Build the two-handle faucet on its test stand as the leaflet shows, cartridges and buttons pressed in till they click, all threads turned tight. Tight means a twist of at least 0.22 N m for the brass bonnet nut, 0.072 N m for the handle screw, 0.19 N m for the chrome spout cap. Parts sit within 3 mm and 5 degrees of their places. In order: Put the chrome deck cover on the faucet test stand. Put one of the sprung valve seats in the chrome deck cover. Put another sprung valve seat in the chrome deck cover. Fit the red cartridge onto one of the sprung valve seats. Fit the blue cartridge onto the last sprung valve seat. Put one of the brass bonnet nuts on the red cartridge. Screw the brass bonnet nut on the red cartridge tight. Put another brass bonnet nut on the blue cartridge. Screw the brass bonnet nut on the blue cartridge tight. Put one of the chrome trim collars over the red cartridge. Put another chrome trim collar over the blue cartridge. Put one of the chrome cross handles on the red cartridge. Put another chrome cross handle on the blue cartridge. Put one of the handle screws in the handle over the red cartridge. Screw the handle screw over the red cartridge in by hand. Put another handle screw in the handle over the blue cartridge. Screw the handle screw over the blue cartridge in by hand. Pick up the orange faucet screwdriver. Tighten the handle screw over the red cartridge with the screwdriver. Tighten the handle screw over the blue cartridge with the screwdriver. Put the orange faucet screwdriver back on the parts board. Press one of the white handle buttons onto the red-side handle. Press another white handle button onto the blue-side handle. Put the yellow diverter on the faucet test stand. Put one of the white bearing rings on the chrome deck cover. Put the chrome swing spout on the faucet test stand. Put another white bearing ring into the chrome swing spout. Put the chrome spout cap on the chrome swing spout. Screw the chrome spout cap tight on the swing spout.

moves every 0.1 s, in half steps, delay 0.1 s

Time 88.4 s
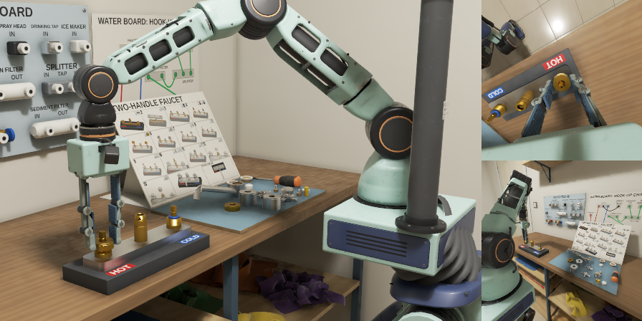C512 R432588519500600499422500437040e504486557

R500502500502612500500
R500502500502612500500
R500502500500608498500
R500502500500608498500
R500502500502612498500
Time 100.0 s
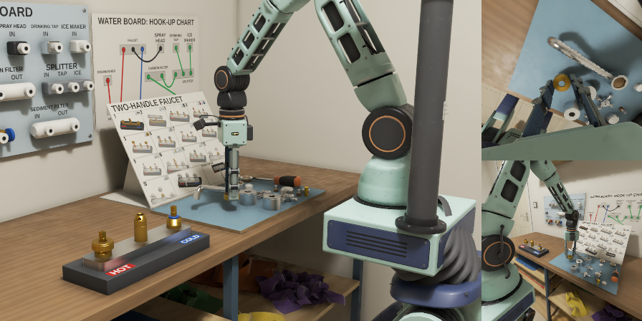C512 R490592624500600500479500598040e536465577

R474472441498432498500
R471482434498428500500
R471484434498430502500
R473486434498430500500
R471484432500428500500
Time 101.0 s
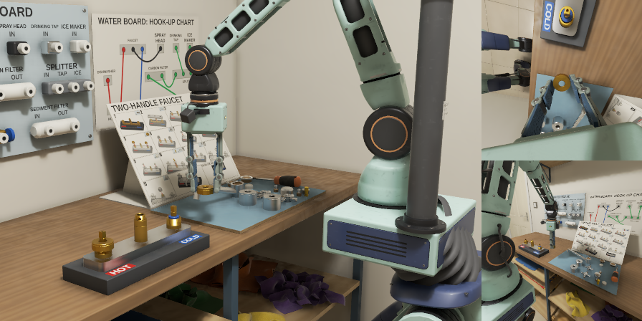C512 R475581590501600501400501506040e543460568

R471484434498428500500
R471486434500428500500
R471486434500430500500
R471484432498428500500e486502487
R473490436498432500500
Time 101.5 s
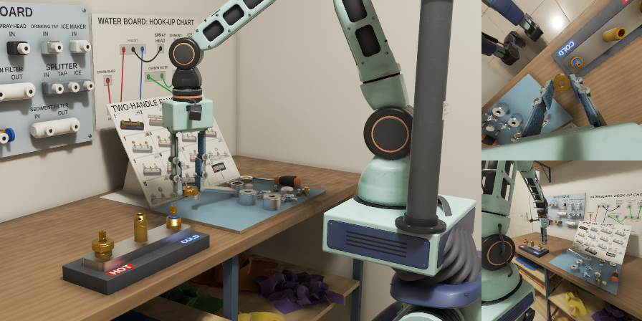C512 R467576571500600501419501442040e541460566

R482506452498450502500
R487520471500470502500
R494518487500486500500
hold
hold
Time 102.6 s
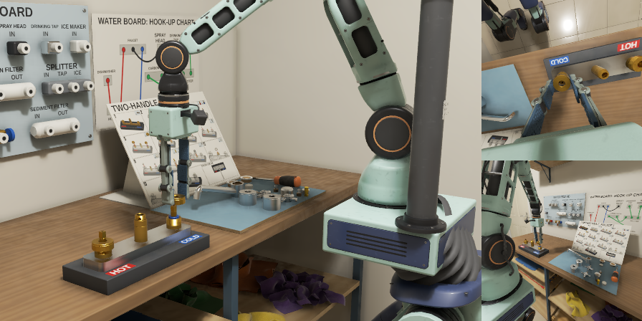C512 R462578560500600500448500414040e536462564

R497502504
R498502502
R498502500
R498504500
R500506500
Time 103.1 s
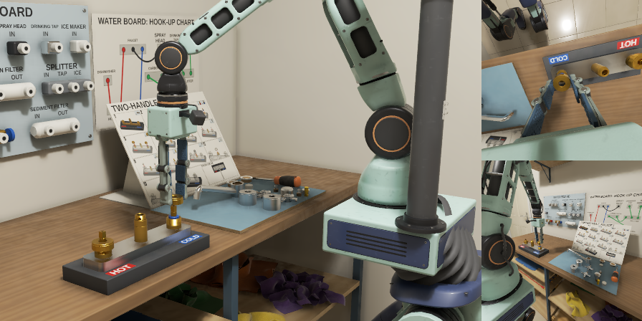C512 R461578561500600499448499414040e536463565

R500508500
R500510500
R500512500
R500510500
R500510500
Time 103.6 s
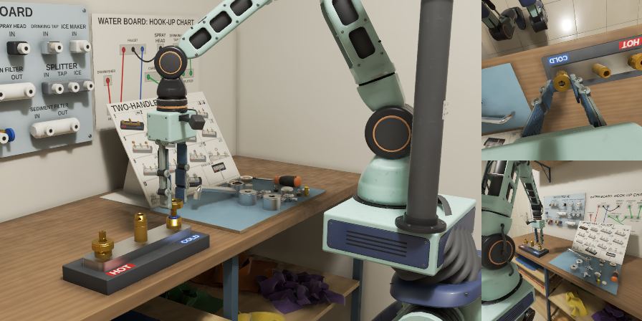C512 R461581561500600499448499414040e534463565

R500510500
R500510500
R500510500
R500510500
R500510500
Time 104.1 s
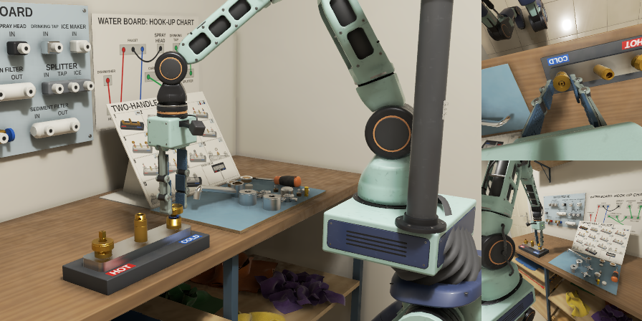C512 R461584561500600499448499414040e533464566

R500510500
R500510500
R500510500
R500510500
R500500500
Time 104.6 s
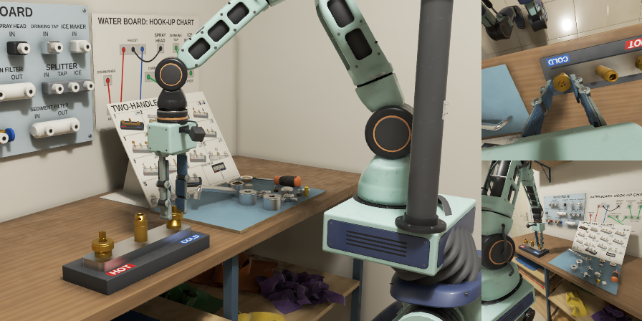C512 R461587561500600499448499414040e531465566

hold
hold
hold
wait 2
R500500500500508500500
R500500500500546500500
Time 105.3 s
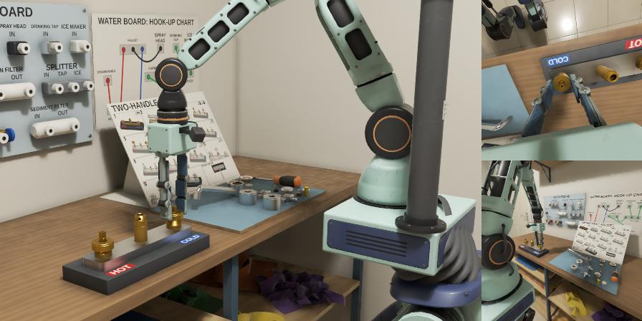C512 R461587561500600500448499414040e531465566

R500500500500586500500
R500500500500604500500
R500500500500606498500
R500500500500606498500
R500500500500608498500
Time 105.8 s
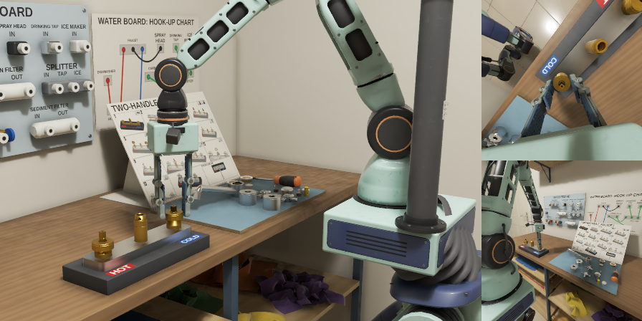C512 R461587561499600499404499472040e531464562

R500500500500608498500
R500500500500608498500
R500500500500606498500
R500500502501608496500e495502473
R500500502501608496500
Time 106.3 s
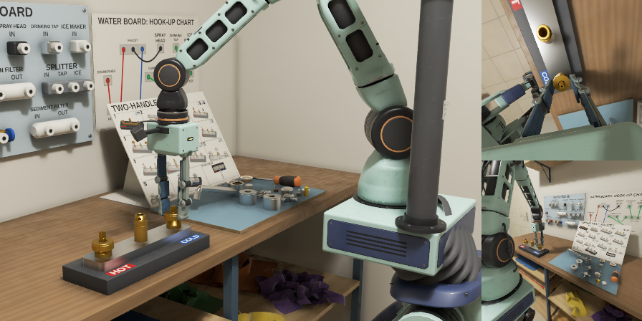C512 R460587561499600500426499567040e531464557

R500500502500608498500
R500500502500608500500
R500500502500608500500
R500500502500608500500
R500500502500608500500
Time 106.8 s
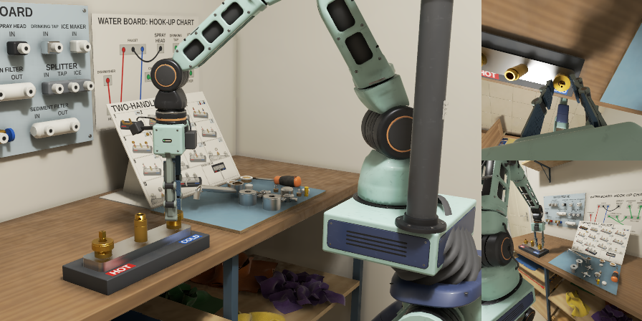C512 R460587561500600500518500598040e530465550

R500500502502608500500
R500500502502608498500
R500500502502608498500e499504469
R502500502502606498500
R502500502502608498500
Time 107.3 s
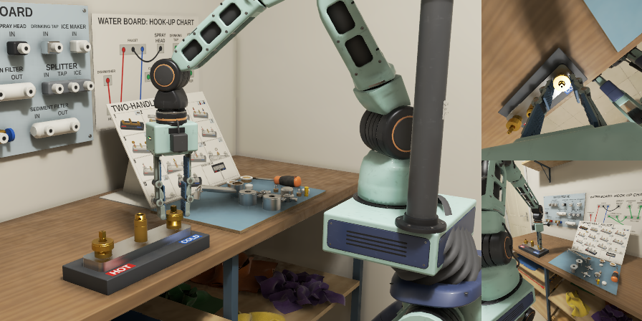C512 R460587561500600499593500536040e529466544

R500500502502606498500
R500500502502608498500e496510463
R500500502502608498500
R500500502502608498500
R500500502502602498500
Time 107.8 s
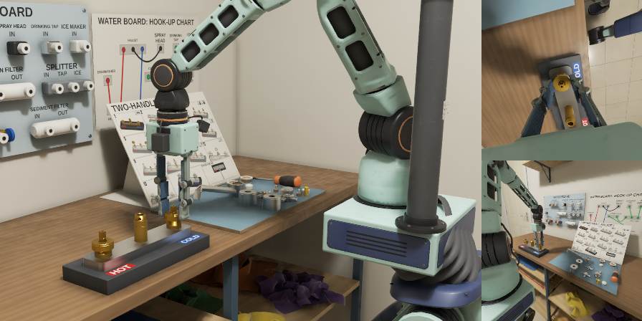C512 R461587561500600499580500440040e529468536

R500500502500562498500
R500500502500522500500
hold
hold
R500500502500454500510
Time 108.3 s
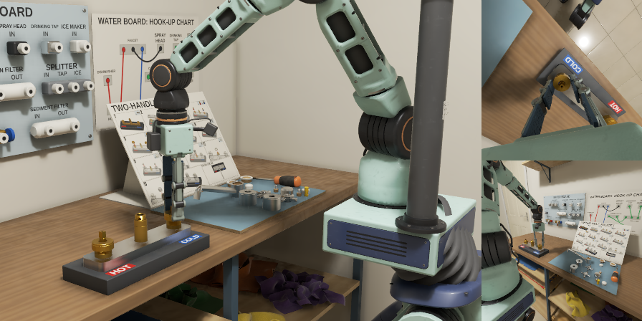C512 R461587561500600499542499409040e528470532

R498500500500410500508
R498500500500392500500
R500500498500392502500
R500500500500392502500
R500500500500392500500e502494525
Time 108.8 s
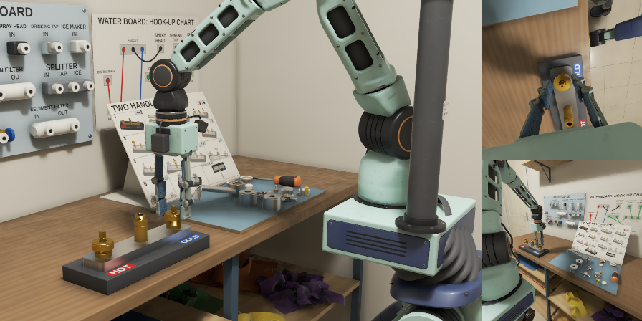C512 R460587561499600500592500461048e529467539

R500500500500392500500
R500500498498392500500
R502500500500394498500
R500500500500394500500
R500500500500390500500
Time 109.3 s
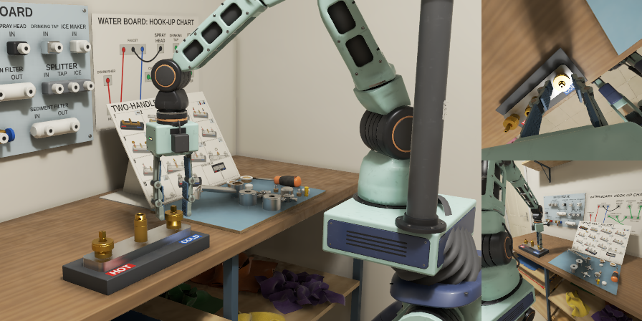C512 R460587561500600500582500558048e530466546

R500500502500390500500
R500500500500392500500
R500500500498394500500e501498516
R500500498498392500500
R500500498500392500500
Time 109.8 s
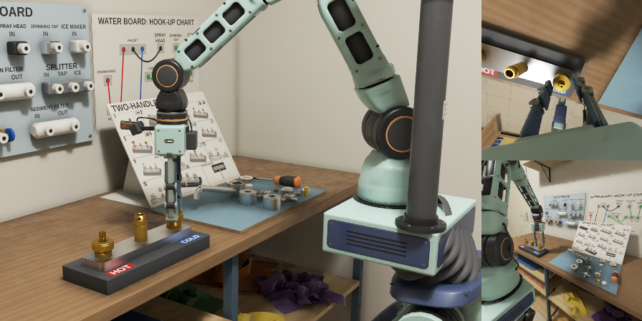C512 R460587562500600500493500600048e530465552

R500500502500394500500
R500500500500392500500
R500500500500392500500
R500498500500392502500
R500500500500394502500
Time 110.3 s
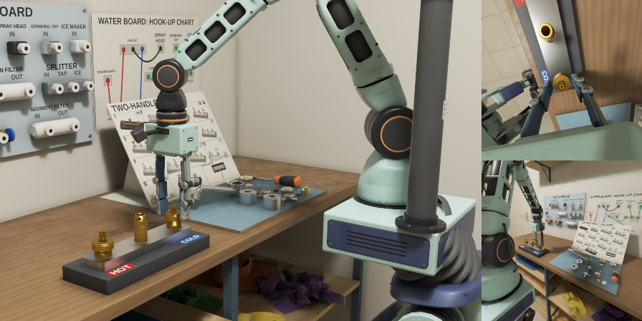C512 R460587561500600500411500545048e530465558

R500500500500392500500
R500500500500392500500e499502516
R500500500500392500500
R500500500500392500500
R500500502500398500460
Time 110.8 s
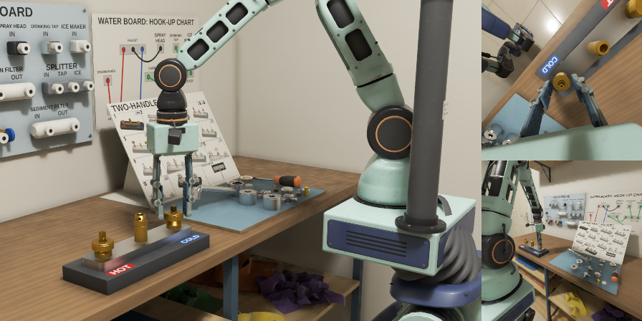C512 R460587561500600500414500449048e531465563

R500500500500438500460
R500500498500488500460
R502502500500544500460
R502502500498586500500
R502502500498604500500
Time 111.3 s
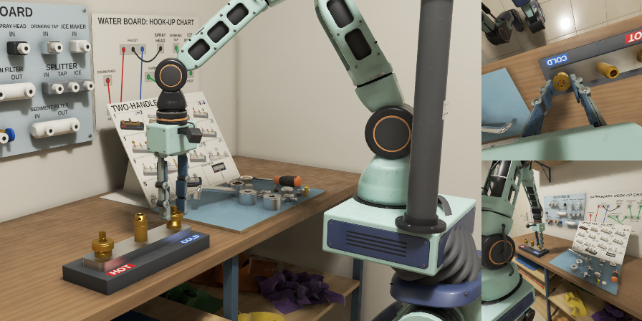C512 R460587561499600500436500423040e531465566

R500502500500610500500
R500502498500608500500
R500502498500610500500
R500502498500608498500e497500471
R500502498500608498500
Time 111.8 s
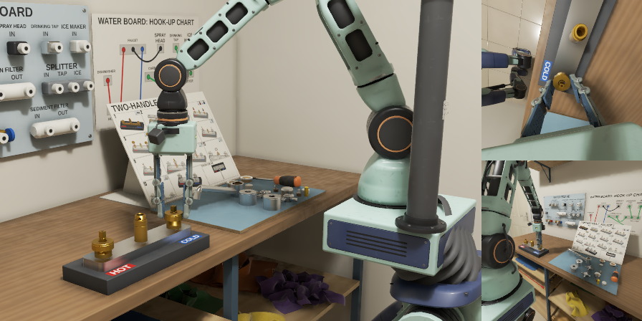C512 R461587562499600500401499513040e531464560

R500502500500608500500
R498502500500608500500
R498502500500608500500
R498502500500608500500
R498502500500608500500
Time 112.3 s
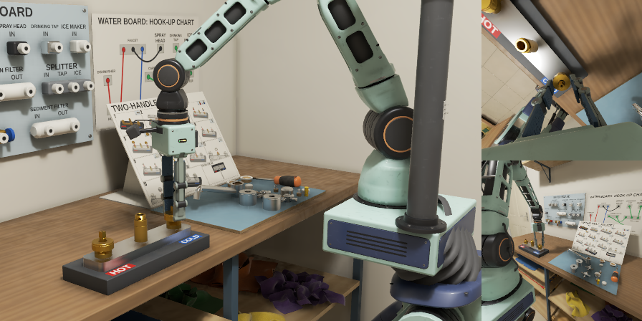C512 R461587561500600500459500591040e531464554

R498502500500608500500
R498502500500606500500
R498502502500606500500
R498502502500610500500e495506471
R498502502500608500500
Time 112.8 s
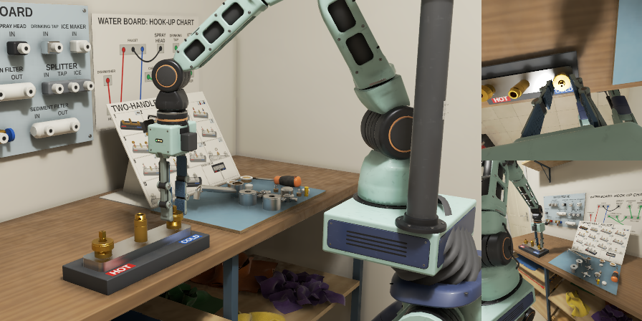C512 R461587561500600500556500583040e530465548

R498502502500608500500
R498502502502608500500
R498502502502610500500
R500502502502608500500
R500502502500606500500
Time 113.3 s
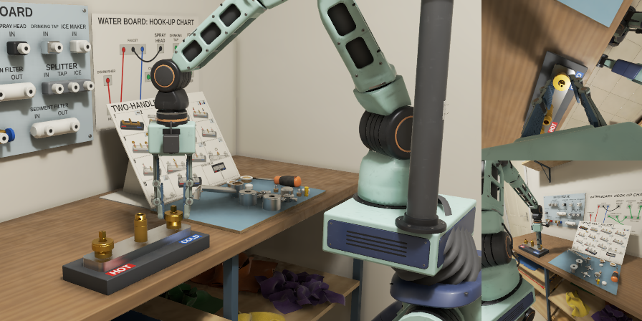C512 R460587561500600499600500495040e529467541

R500502502500606500500e494512464
R500502502500608500500
R500502502502600498500
R500502502502562498500
R500500502500522498500
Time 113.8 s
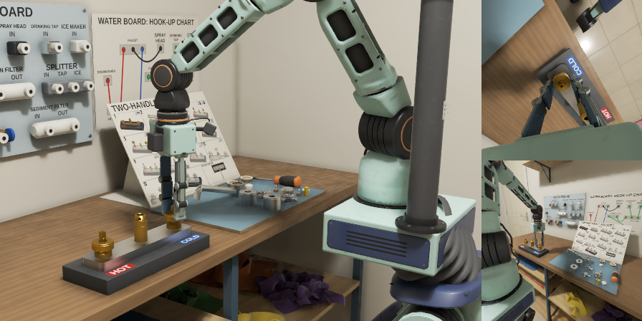C512 R460587561499600499551500414040e528469532

R500500502500504500500
hold
hold
R500502500500454500510
R500502500500408500508
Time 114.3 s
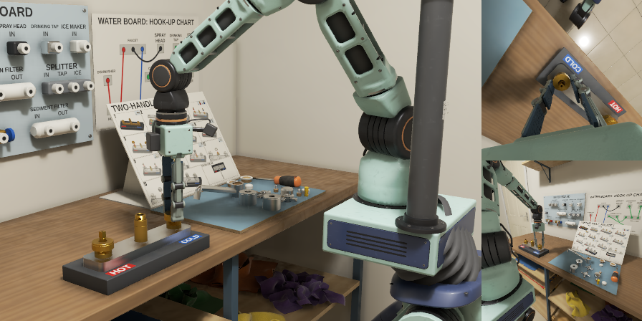C512 R460587561500600500545500411040e528470531

R500500500500392500500
R500498500500392500500
R500500500500392500500
R500500500498392500500
R500500498498394500500
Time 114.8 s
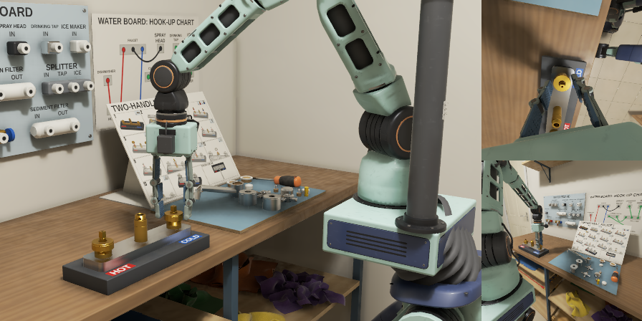C512 R460588561500600500600500491048e529467540

R500500500500392500500e502494521
R500500500500392500500
R500500500500392500500
R500500500498392500500
R500500500498392500500
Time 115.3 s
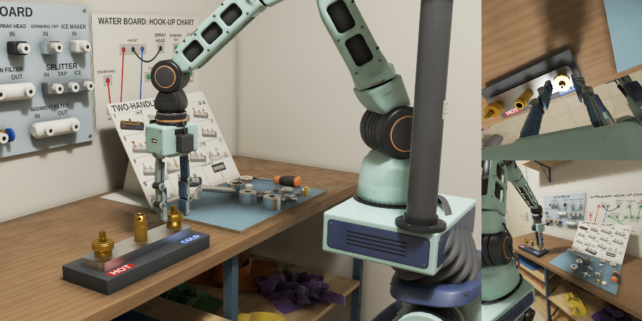C512 R460587561500600500560500580048e529465547

R500500500500392500500
R500500500500392500500
R500500500500392500500
R500500500500392502500e503498517
R500500500498392500500
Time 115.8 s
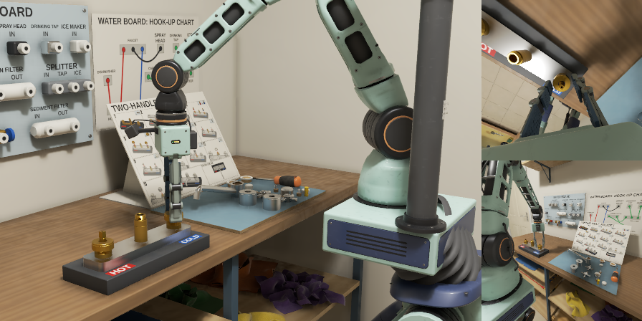C512 R460588561500600500463500593048e530465554

R500500500500394500500
R500500502500394500500
R500498498500394500500
R500500500500392500500
R500500500500390500500
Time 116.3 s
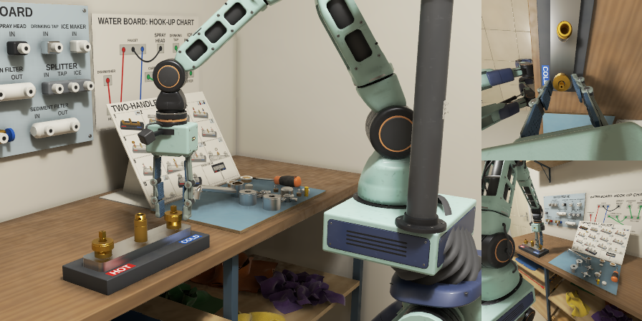C512 R460587561500600500402500517048e530465559

R500500500498392500500e501500516
R500500500498392500500
R500500500500392502500
R500500500500402502460
R500500500500440500460
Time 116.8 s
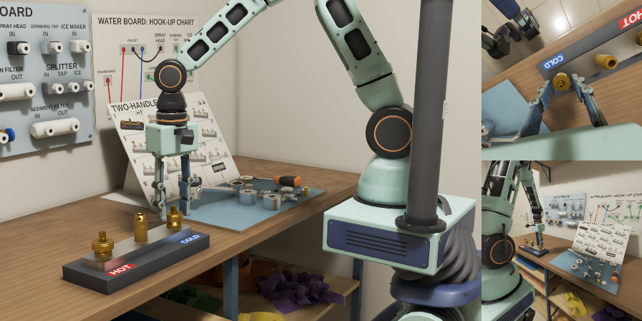C512 R460587561499600500434499425048e531465565

R500502500500488500460
R500500500500544500460
R500502500500586500500
R500502500500604500500
R500502500500610500500
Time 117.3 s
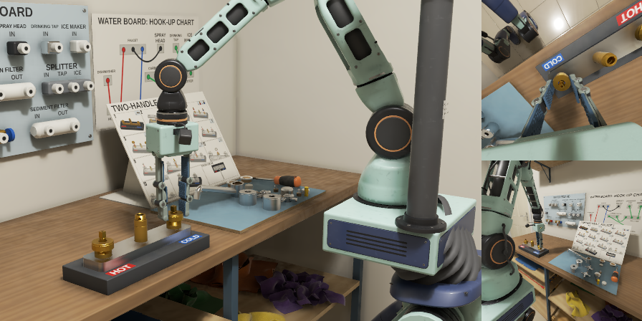C512 R460587561500600500417500444039e531465565

R500502500500610500500
R500502500500608500500
R500502500500608500500
R498502500500608500500
R498502500500608500500e497502473
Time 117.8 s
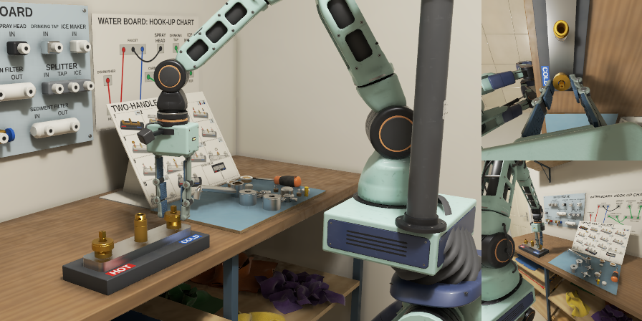C512 R461587561499600500410499543039e531464559

R498502500500608500500
R498502500500608500500
R498502500500606500500
R498502500500608500500
R498502500500610500500
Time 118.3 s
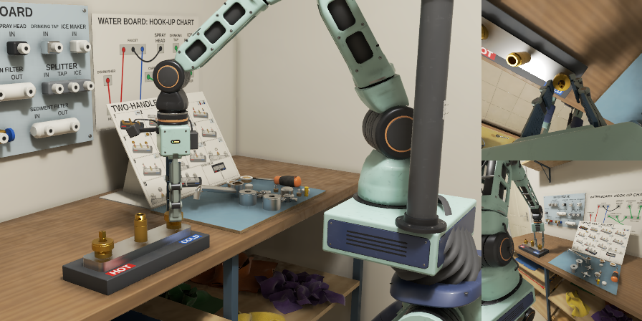C512 R461587561499600500488500599039e530465553

R498502500500608500500
R498502500500608500500
R498502500500608500500e495506471
R498502500500608500500
R498502500500608500500
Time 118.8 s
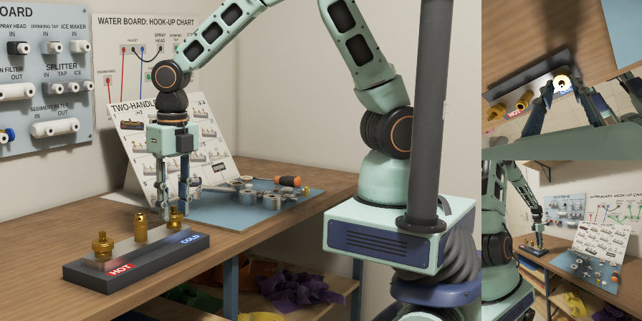C512 R461587561500600500578500562039e530465547

R498502502500608500500
R498502502500608500500
R498502500500608500500
R498502500500606500500
R498502500500608500500e494512462
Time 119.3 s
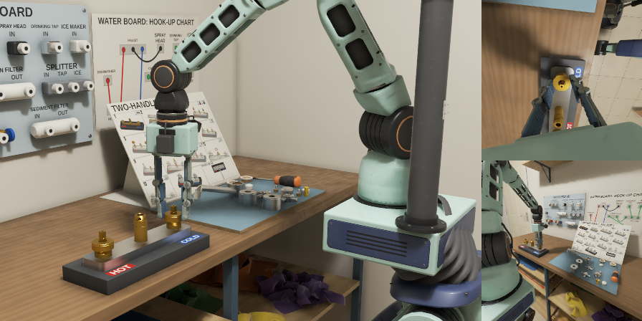C512 R460588561500600499594500466039e529467540

R498502500500608500500
R498502500500600500500
R498502500500564500500
R498500500500524498500
hold
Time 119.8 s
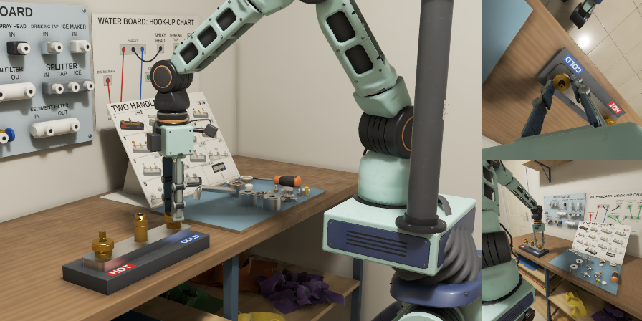C512 R460588561499600499542500409039e528470532

hold
R500502500500454502510
R500502500500408502509
R502500502500392500500
R502500500500392500500
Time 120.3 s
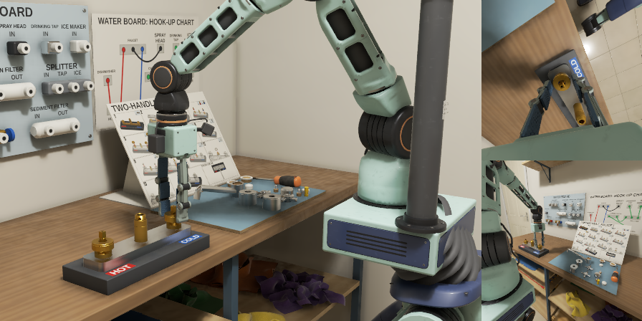C512 R460588561499600500576500435049e528469534

R500500500500390500500
R500500500500392500500
R500498500498392500500
R500500500498392500500e500496520
R500500500500392500500
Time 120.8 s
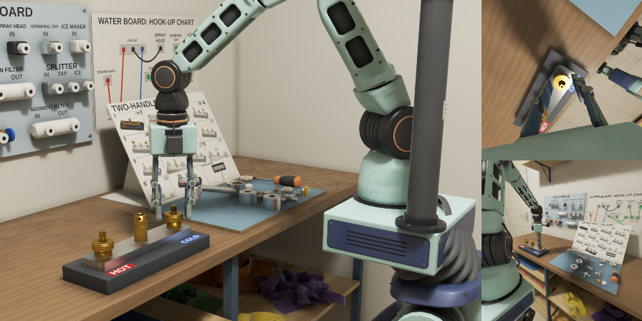C512 R460588561499600499595501531049e529466543

R500500498500392500500
R500500500500394500500
R500500502500392500500
R500500500500394500500
R500500500500392500500
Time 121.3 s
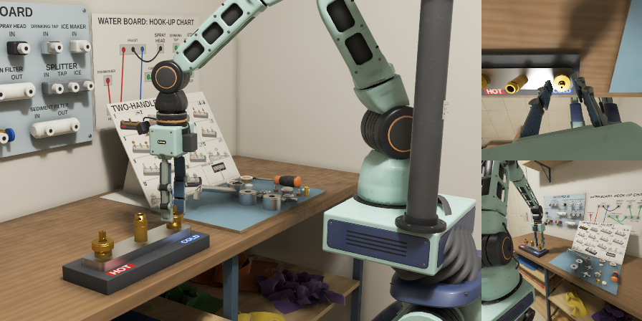C512 R460588561500600500523500597049e530465549

R500500500500392500500
R500500500500394500500
R500500500500392500500
R500500500498392500500
R500500500498394500500e501500516
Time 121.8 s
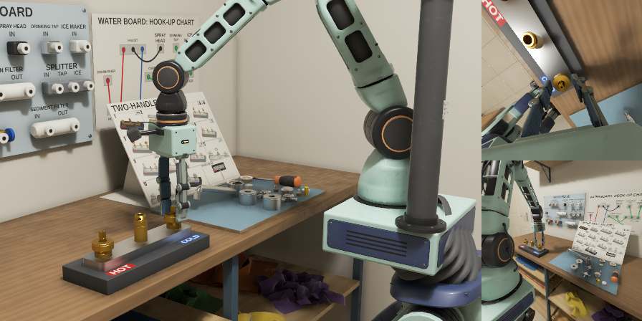C512 R460588561500600500429500570049e530465556

R502500500500394500500
R500500498500392502500
R500500502500392502500
R500500502500394500500
R502500500500392500500
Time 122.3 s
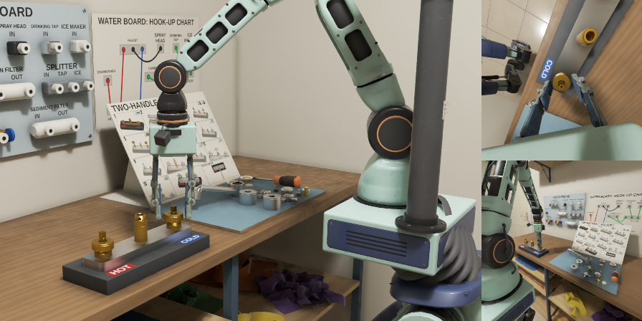C512 R460588561499600500403499477049e531465562

R500500500500392500500
R500500500500398500460
R500500500500440500460
R500500500500488500460
R502500500500544500490
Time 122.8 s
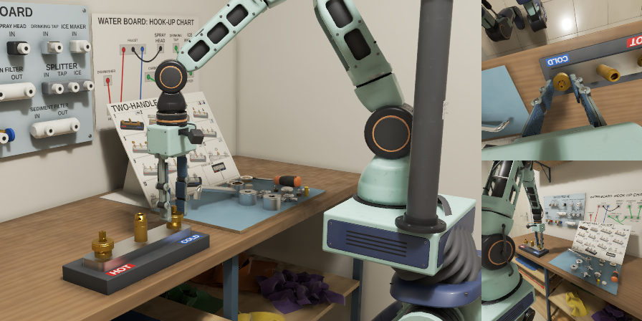C512 R460588561500600500447500415040e531465567

R502500500500588500490
R500500500500604500490e499498471
R500500500500608500500
R500500500500608500500
R500502500500608500500
